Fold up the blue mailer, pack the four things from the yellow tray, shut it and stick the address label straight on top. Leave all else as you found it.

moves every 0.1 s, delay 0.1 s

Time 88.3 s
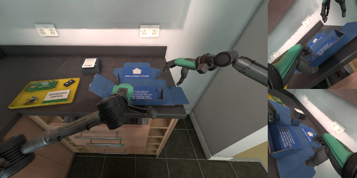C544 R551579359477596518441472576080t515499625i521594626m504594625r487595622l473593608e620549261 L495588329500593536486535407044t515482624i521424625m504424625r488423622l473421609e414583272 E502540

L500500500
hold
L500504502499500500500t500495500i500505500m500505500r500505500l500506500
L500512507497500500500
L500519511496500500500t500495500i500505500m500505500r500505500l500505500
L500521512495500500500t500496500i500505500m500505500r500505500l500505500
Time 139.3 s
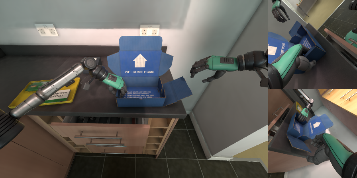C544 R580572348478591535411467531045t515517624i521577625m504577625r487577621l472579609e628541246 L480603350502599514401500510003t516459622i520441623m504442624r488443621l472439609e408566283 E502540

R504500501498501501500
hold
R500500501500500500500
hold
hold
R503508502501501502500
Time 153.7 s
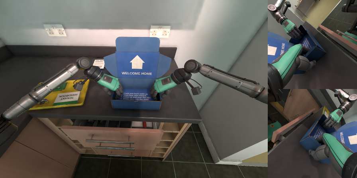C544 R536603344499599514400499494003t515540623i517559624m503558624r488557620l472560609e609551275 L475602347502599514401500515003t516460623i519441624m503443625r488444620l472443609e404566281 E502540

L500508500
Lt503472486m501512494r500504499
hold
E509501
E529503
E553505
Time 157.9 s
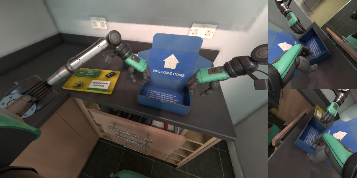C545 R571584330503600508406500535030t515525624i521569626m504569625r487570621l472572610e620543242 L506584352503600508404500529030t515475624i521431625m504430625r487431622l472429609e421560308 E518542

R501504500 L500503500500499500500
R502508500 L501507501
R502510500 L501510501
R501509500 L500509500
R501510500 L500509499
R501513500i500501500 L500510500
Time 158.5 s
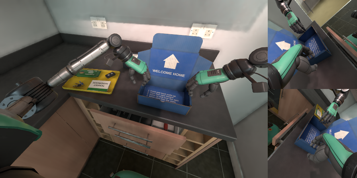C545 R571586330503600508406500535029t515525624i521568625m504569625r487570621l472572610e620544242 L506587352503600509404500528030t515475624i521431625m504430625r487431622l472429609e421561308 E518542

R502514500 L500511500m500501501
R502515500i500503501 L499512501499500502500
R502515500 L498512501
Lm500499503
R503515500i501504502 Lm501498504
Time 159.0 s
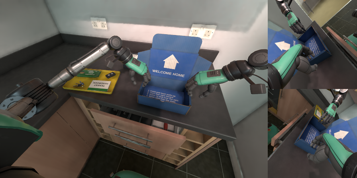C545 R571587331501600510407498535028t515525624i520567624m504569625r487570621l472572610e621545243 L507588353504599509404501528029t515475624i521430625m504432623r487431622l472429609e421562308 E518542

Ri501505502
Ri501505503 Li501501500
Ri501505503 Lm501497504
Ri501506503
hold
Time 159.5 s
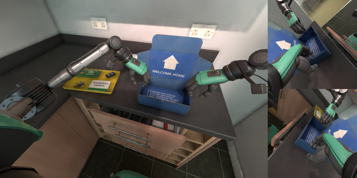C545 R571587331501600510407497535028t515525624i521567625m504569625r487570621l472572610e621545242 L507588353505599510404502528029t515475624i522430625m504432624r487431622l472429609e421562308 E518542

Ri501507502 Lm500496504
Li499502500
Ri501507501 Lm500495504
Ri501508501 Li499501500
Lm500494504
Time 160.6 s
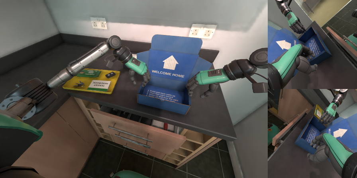C545 R571586330502600508406499535031t515525624i521573626m504569625r487570621l472572610e620544242 L507587352504599509404502528028t515475624i521431626m504433624r487431622l472429609e421561308 E518542

R497504502i500497500 Lm500489505
R499509502i499495499
R500511502i499495499 Li499500500m500489505
R501512502i499496499
R502511501i500497499 Lm499489504
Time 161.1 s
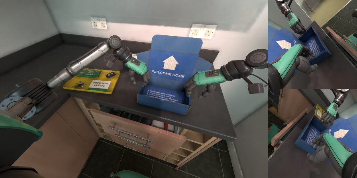C545 R570587331503600509406499535030t515525624i521571626m504567624r487570621l472572610e620545243 L507587353504599509404502528029t515475624i521430626m504432625r487431622l472429609e421561308 E518542

Ri500497499m500503502
R503510501m500504503 Li500501499m499489504
Rm500505504
Rm500506504
R503511501i500497500m500507504
R504514500m500507505 Lm500488504
R504515500m500508505
Rm500509505
R504515500m500510506 Li501504500m500506498r500499500
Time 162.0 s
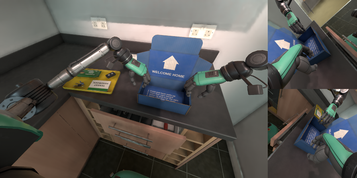C545 R570588331502599510406498535028t515525624i521570625m504566623r487570621l472572610e620545243 L507589352504600509404501528036t515475624i521428625m504421629r487431621l472429609e421562308 E518542

Lm500510497
Rm500511506 Lm500509497
Rm500512506 Li500505500
R504518500i499496499 Lm500504499
R504520500m500513507 Li499505500m501504499r501500501
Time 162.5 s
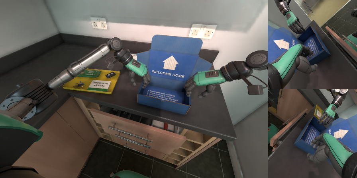C545 R570588331502599510406498535029t515525624i521570626m504566623r487570621l472572610e620545243 L507590352503600509404500528032t515475624i522429626m504428626r487430621l472429609e421562308 E518542

R504521499m499514507 Li499505499m501504499
Rm499515507 Li499506499m501505499
Ri500497500
Rm499516508 Li500506498m500505498r500502500
Lm500505498
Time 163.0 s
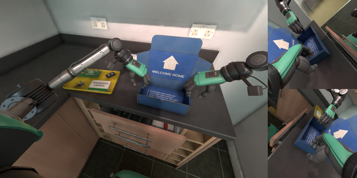C545 R570588331501599511406497535028t515525624i521569625m504566623r487570621l472572610e620546243 L507590352503600509404500528031t515475624i521430626m504429626r488429622l472429609e421562308 E518542

R505519500m499517507 L499499504m500505498r500502499
R505515500 L499491504
R504512500 L503484502499500499500i500506499m500506499
L509480499497500495500m500506498r499502499
Ri501496499m499517507 L516483494494500490500m500506498
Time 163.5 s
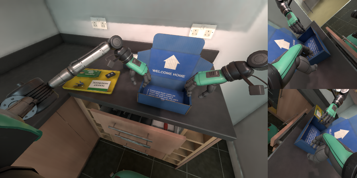C545 R570587331501599510406498535029t515525624i521570626m504567624r487570621l472572610e620545242 L507587352503600508404501528031t515475624i521430625m504429625r488430622l472429609e422561309 E518542

L525492490492500486500i500498500m500498500r500499500e505507499
Rm499516506e499499502 L530500487491500485500i500496501m500496502
L531503487491501484500i500496501
R503514500m499517505 L528502488492501485500
L521503492494500489500i500499500
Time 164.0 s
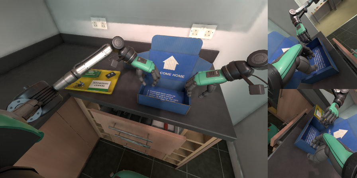C545 R570587331502599510406498535029t515525624i522569625m504568625r487570621l472572610e621544242 L520583346525597496407525527029t515475624i521432625m504431625r488430621l472429609e425565308 E518542

Ri499496499m499517505 L513502496496500493500
hold
Lt500501500
L501501502
Rm499517505
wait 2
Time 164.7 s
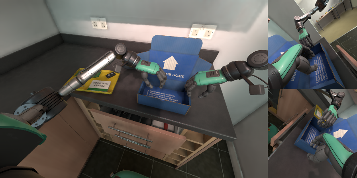C545 R571587331502599510406498535030t515525624i521570625m504569625r487570621l472572610e621544242 L526583342536593490411537526030t515476624i521431625m504431626r488430621l472429609e427569306 E518542

L501502503
Rm500518504 L502503504
hold
L502501503
hold
hold
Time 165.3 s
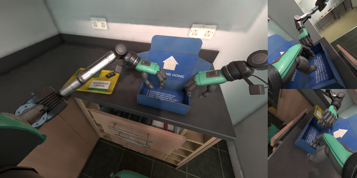C545 R571587331501599510406498535031t515525624i521570625m504571625r487570621l472572610e621544242 L526583343536593490411537526030t515476624i521431625m504431626r488430621l472429609e428569306 E518542

Ri500495500
Rm499515505
Rm499514505
Ri500495499
Rm499513504 Lt503499501i500496501m500499500
Ri500495499 Lt525488499i501481501m500488503r500496501l500499500
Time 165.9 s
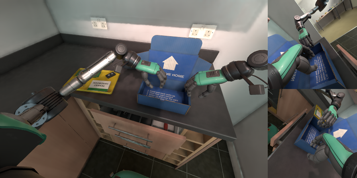C545 R571587331501599510407498535031t515525624i521569626m504572626r487570621l472572610e621544242 L526583343536593490411537526030t515476624i521431625m504431626r488430621l472429609e428569306 E518542

Rm499512504 Lt546468487i503455493m499460502r499483502l498490500
Lt547450471i504441479m500442493r497453496l493475496
Lt523441458i504453476m500436475r496439482l490459484
Rm499511504 Lt495450462m501462480r496449474l491463479
L501501502t486472479i501491492r498473480l496480486
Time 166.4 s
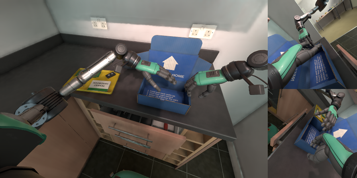C545 R571587331501599510406498535030t515525624i521569626m504571626r487570621l472572610e621544242 L526583343536593490411537526039t572416588i526365606m504360614r484372612l463393600e428569306 E518542

Lt490491494i501496495m500494495r499494495l499493493
Rm499511504 Lt495502504i501504504m500517512r500509508l500498498
Ri501496499m499510504 Lt493510512i502512511m500569517r503551522l502517511
Lt486516516i502524518m501603484r506593498l510561511
Ri501497499m500510504 Lt479517513i502520513m501581447r507587456l516579480
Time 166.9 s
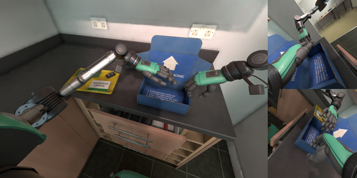C545 R571587331501599510406498535030t515525624i521568625m504571626r487570621l472572610e621544242 L526583343536593490411537526005t554405585i528369609m504402627r484393619l463393598e428569306 E518542

Ri500497499 Lt482513507m501534443r505547441l512556454
Lt489507502i500508504r502511463l509519461
Ri500498499 Lt497503500r500501488l503501484
Rm500510504 Lt500502501m500500497r500499494l501499495
Rm500510505 L503504501t500502500r500499496l500499496
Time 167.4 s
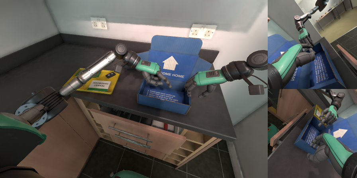C545 R571587331502599510406498535029t515525624i521568625m504570625r487570621l472572610e621544242 L526583343536593490411537526000t533420594i529389621m505460565r490463562l478463558e428569306 E518542

L506511500i500501500l500500498
Ri499499500m500509505 L511520498l500500498
L517530496
L520536494
L521538494
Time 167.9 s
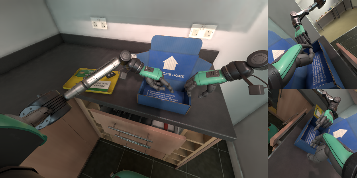C545 R571587331502599511406498535029t515525624i521568625m504570625r487570621l472572610e621544242 L531592342536593490411537526000t533422594i529390621m505460564r490463558l478462554e430572305 E518542

Ri500500501 L521536494
Rm500509504 L522530494
Ri500501500 L522523494
L520516495
L517509496
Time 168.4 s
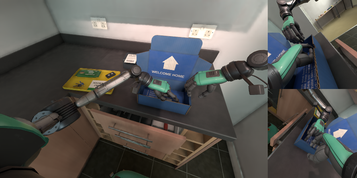C545 R571587331502599510406498535029t515525624i521568625m504570626r487570621l472572610e621544242 L542607338536593489411537526000t533422594i529390621m505460564r490463558l478462554e438578303 E518542

L513504497
L510501498
Rm500508504 L508500499
L506501500
hold
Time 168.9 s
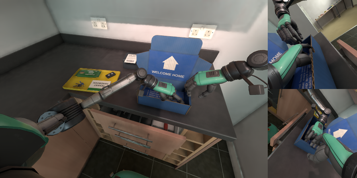C545 R571587331502599511406498535030t515525624i521569625m504570625r487570621l472572610e621544242 L547609336536593490411538526000t533422594i529391622m505460564r490463558l478462554e442579302 E518542

hold
Li500497499
L502501501
Li500496499
R502517499
R502520499
R503520499 Li500495498
hold
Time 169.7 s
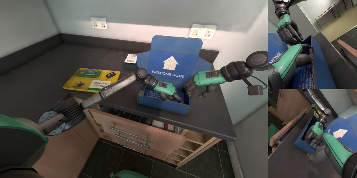C545 R571588331501599511407497535029t515525624i521568625m504568624r487570621l472572610e621545242 L547609336536593490411538526000t533422594i529392622m505460564r490463558l478462554e443579303 E518542

Ri501501501
Rm500511506 Li500494497
Ri500501501
Ri500501500 L500500503
Rm500512506 L494497505
R504516498 L485491508
R504510498m499512507 L475484511i501500500e479492504
R503501499m499512506 L469476513i500503502
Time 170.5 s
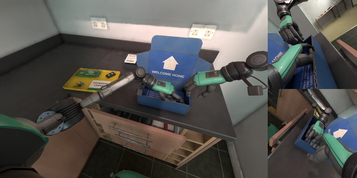C545 R570588331501599511406497535030t515525624i521571626m504569624r487570621l472572610e621545242 L544607338536593490411537526000t533422594i528387619m505460564r490463558l478462554e440579303 E518542

R502492499i500498499 L466470514
R501484500 L465466514
R500479501i500499500m500497498 L465466513i500501500
R499484499m501491496 L469469510i500501500
R499492499m501491496 L477477506
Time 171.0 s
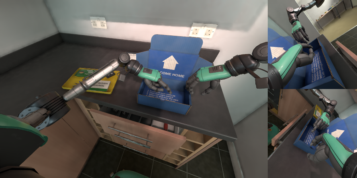C545 R571582330503600508406500535034t515525624i521569625m503579629r487570621l472572610e620542242 L527591343536593490411537526000t533422594i529390621m505460564r490463558l478462554e428572303 E518542

L486487504
hold
Rm500499500 L499499501
hold
L500500500
